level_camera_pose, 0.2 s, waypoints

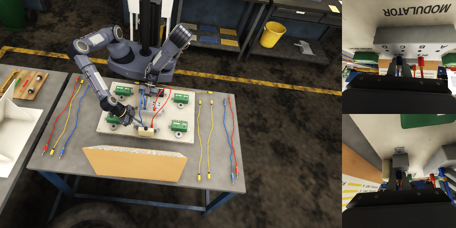R -71 1047 646, 72 69 -8, 11 0 99, 14. L -50 1045 773, -18 68 -71, 97 0 -25, 14. Base. Camera 1108, 9 82 57, 99 -10 0
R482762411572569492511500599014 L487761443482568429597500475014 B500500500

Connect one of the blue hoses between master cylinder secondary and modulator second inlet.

R482763411571570493510499599000 L487762443482570431597500475000
